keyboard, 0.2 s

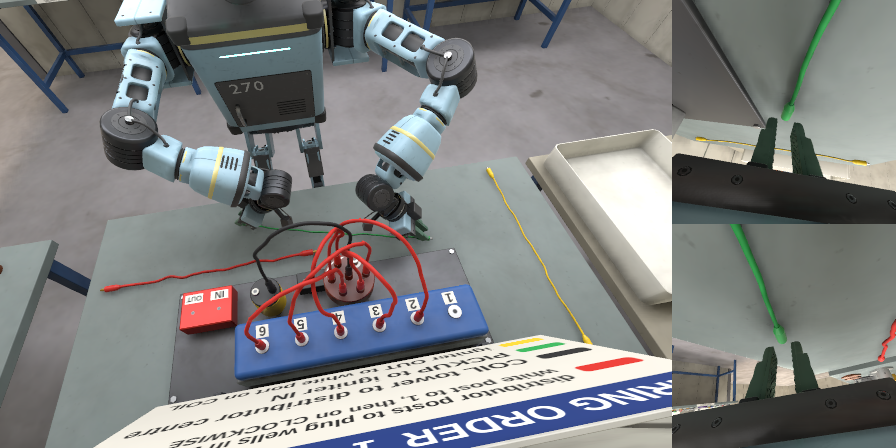R -300 729 491, -65 75 12, -18 0 -98, 19. L 201 728 431, 66 75 -9, 12 1 99, 18. Base. Camera 765, -4 84 54, 100 4 0

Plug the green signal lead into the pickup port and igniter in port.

R> d1 f10 w1 e1 j2 L> f11 q1 l2
